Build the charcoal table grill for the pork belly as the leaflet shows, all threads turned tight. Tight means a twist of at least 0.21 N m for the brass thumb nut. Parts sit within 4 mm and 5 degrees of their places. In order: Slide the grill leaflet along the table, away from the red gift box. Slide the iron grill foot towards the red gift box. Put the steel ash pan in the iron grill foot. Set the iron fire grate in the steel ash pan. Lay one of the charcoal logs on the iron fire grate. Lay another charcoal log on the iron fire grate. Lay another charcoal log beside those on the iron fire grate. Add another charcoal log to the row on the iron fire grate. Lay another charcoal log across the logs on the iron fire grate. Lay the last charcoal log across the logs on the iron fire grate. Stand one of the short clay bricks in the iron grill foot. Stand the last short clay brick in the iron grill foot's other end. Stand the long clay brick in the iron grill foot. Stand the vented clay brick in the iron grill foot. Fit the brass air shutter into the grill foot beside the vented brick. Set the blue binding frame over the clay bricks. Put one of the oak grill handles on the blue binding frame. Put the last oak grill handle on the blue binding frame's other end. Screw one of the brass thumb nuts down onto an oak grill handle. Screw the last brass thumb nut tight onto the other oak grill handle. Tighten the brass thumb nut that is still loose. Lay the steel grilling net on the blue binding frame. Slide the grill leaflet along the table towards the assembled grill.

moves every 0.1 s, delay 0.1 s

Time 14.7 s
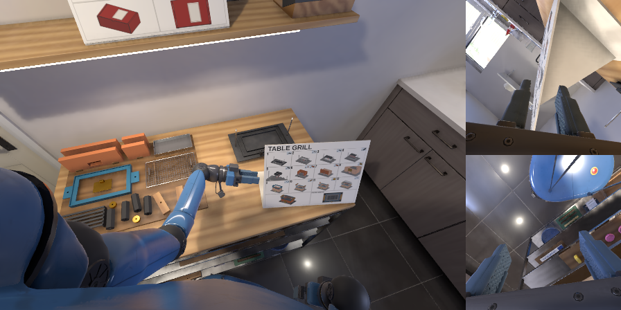C554 R556692253500600500403500523094e539636175 L522687356599517501490549587036e451652281

L498474506504484507494
L497469509504481508500
L497467512504480508500
L496468516503480509500
L495470519502480509500
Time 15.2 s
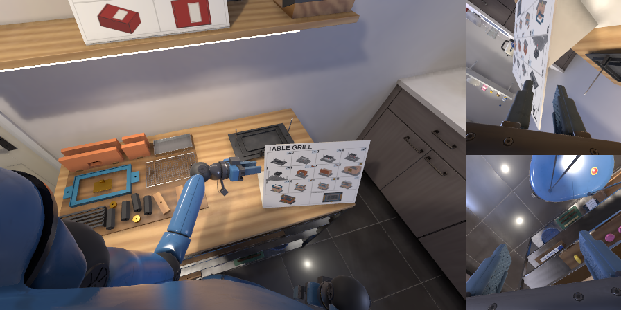C554 R556692253500600500403500523094e539637176 L521671363588531535454539580030e449655265

L494471522501480509500
L493473524501480509500
L491476527500481509500
L490479529499480509500
L489482532498479510500
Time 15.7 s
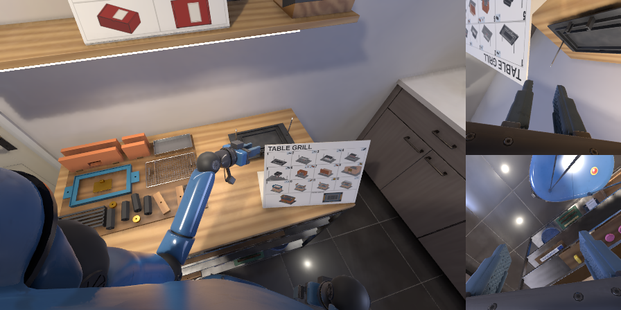C554 R556692253500600500403500523094e539636175 L516657376562544564422527557030e451655268

L489485533497479510500
L488488535496479509500
L487490535495479509500
L486491535495479509500
L486492535494479508500
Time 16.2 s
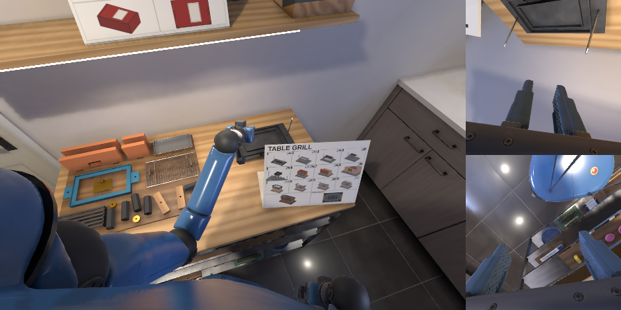C554 R556692253500600500403500523094e539636175 L510650395525558578403515520030e461650285

L487492535493479508500
L487493534493479507500
L488495531493480506500
L489498527493483505500
L492501520495487504500
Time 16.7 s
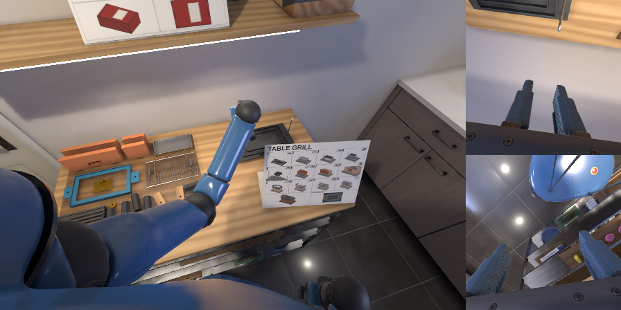C554 R556692253500600500403500523094e539636175 L503648413489569572402503482030e474636305

L494504513496490503500
L497504505
L499501501499498500500
hold
hold
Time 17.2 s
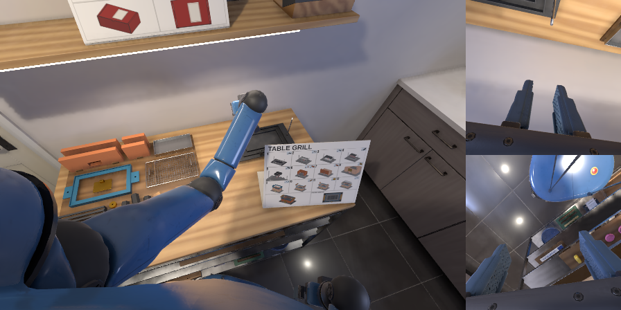C554 R556692253500600500403500523094e539636175 L501649417480571567404500472030e476631310

hold
R500503500e500503500 L500503500e499504499
R500509500e500509500 L500509500e500510499
R500515500e500516500 L500515500e500517499
R500520500e500520500 L500520500e500521499
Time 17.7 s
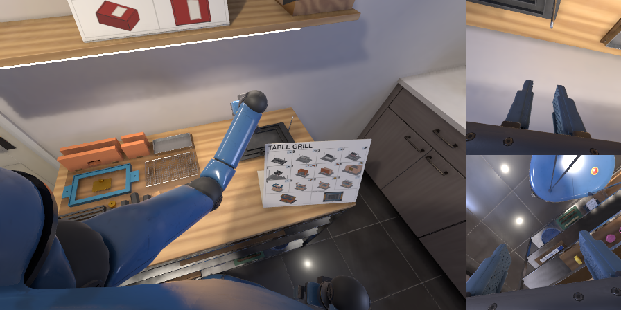C554 R556692253500600500403500523094e539636175 L501649417480571568404500472030e476631310

R500525500e500521500 L500525500e499523499
R500526500e500521500 L500527500e499523498
R500523500e500520500 L500523500e499522499
R500520500e500520500 L500519500e500521499
R500520500e500520500 L500519500e500521500
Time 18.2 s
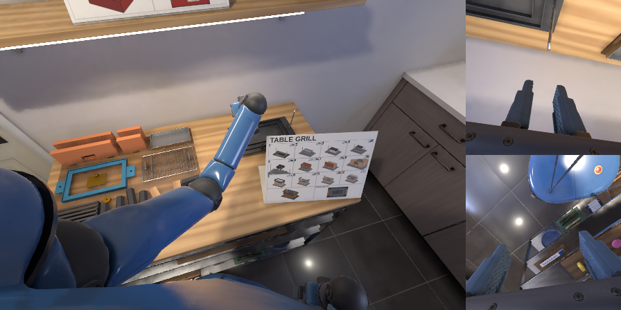C554 R556694253500600500403500523094e539635175 L501651416480571568404500472030e476631310

R500520500e500520500 L500520500e500521500
R500520500e500520500 L500520500e500521499
R500519500e500520500 L500519500e500521500
R500520500e500520500 L500519500e500521500
R500520499e500520500 L500519500e500521500
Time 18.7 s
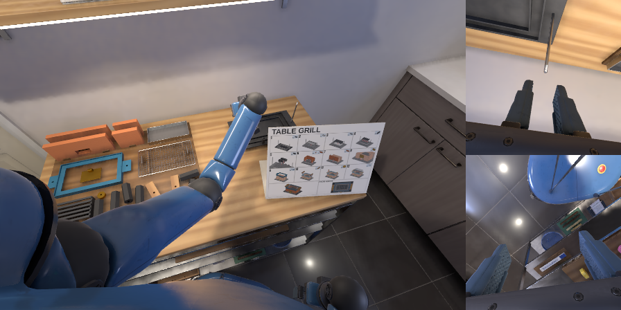C554 R556694253500600500403500523094e539636175 L501651417480571568404500472030e476632310

R500519499e500520500 L500519500e500521500
R500519500e500521500 L500520499e500521499
R500517500e500521500 L500517499e500520500
R500512500e501519500 L500512500e501518501
R500505500 L500505500
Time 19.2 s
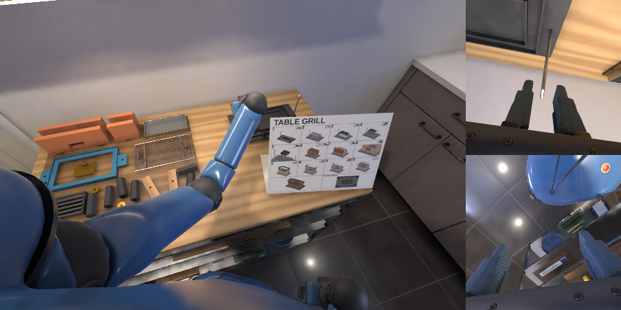C554 R556692253500600500403500523094e539636175 L501649416480571568404500472030e476631310

R500501500
L500500500
hold
hold
L499510500
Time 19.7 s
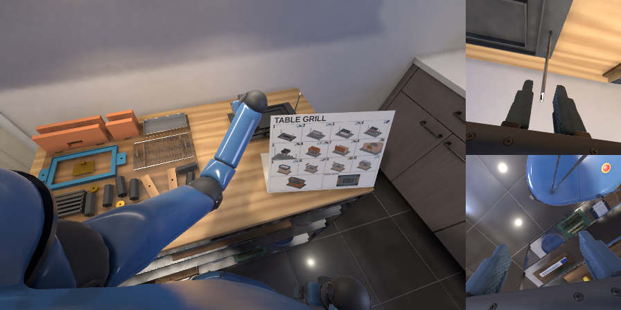C554 R556692253500600500403500523094e539636175 L501649416480571568404500472030e476631310

L498519500
L498521500501500500500
L499517500
L499511499
hold
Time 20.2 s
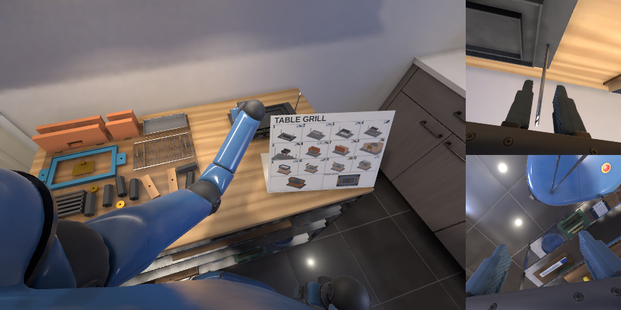C554 R556692253500600500403500523094e539636175 L501658416480571568404500472030e475634308

hold
hold
L500503504
L499507508
L498509510
L497510510499500500500
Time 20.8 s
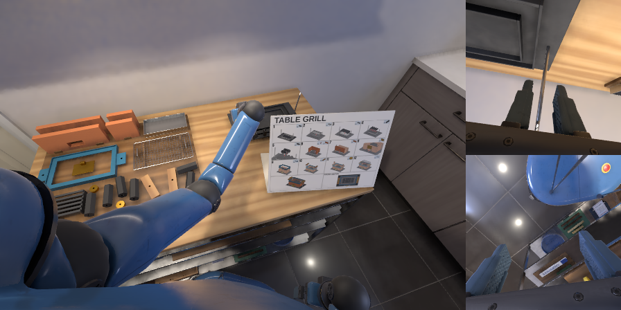C554 R556692253500600500403500523094e539636175 L500660419480570568404500472030e475632310

L498509509
L498507507
L498507506
L498506506
hold
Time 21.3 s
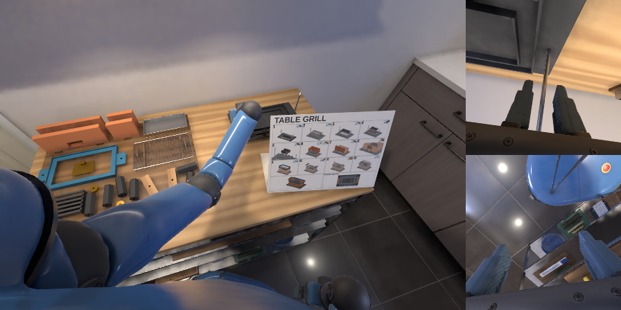C554 R556692253500600500403500523094e539636175 L499665423480571568404500472030e475630313

hold
L500500500500500500470
hold
hold
hold
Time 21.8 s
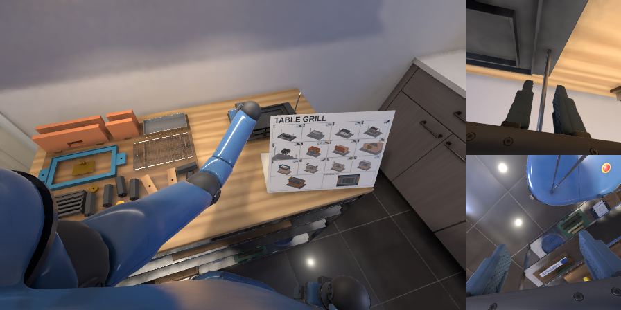C554 R556692253500600500403500523094e539636175 L499665424480571567404500472030e475629313

hold
hold
hold
hold
hold
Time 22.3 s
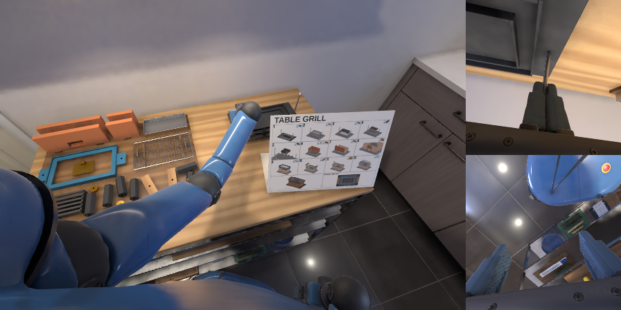C554 R556692253500600500403500523094e539637176 L499665424480571567404500472006e475630313

hold
L496499501
L493499500
L489499499
L486499498
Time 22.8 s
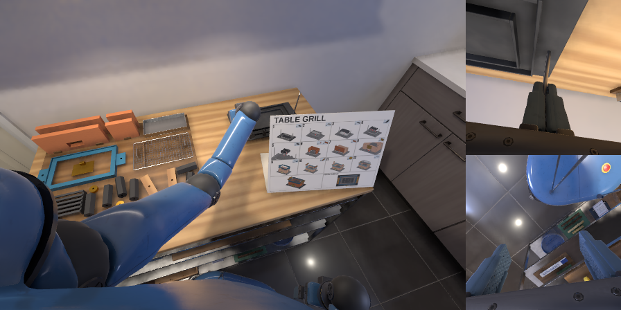C554 R556692253500600500403500523094e538636175 L498665423481571568404500473006e473631311

L481499496
L475499494
L469499492
L466498490
L465497490
